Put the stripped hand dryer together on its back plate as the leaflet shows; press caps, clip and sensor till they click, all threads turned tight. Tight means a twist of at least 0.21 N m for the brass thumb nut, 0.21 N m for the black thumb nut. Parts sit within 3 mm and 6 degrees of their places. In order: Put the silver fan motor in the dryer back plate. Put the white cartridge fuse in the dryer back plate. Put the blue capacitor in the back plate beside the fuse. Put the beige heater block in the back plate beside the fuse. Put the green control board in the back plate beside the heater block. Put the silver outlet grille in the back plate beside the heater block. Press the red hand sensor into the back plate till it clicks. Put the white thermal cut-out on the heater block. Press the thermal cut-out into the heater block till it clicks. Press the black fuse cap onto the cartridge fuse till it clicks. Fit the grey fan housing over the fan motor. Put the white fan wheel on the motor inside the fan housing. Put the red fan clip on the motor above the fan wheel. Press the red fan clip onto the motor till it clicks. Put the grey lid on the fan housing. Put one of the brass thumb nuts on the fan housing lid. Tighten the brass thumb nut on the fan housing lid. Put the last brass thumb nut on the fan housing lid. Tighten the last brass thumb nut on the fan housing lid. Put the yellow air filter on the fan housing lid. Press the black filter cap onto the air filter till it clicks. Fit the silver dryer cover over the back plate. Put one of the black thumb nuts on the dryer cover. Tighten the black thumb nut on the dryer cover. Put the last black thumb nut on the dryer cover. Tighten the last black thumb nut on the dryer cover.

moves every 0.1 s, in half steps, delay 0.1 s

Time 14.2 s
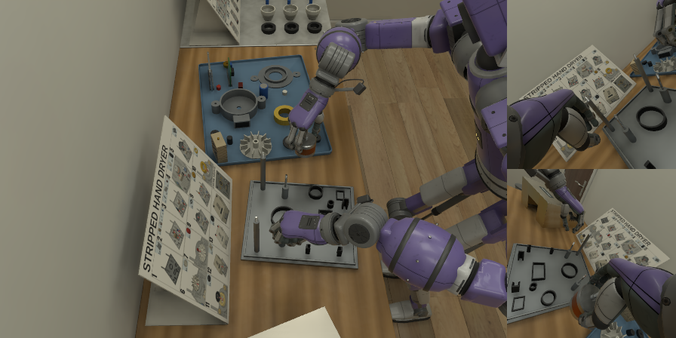C551 R532716445501600500425501434048t515515624i525577625m507578625r490543556e572694533 L519723379476597509591526468012t515467625i523440626m506439625r490460566e616679327

R448494370500514500500e457478369
R450514376498514501500e473484375
R454542387498512501500e489498386
R470578427498508501500e505526430
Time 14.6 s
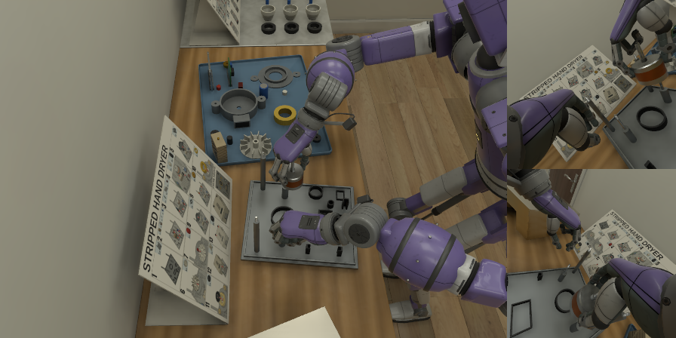C551 R523716422502600500420501441048t516515624i524578625m506577626r490543556e563690505 L519723379476597509591526468012t515467625i523440626m506439625r490460566e616679327

R486602466e515544471
R495598496
R499570503
R500538504
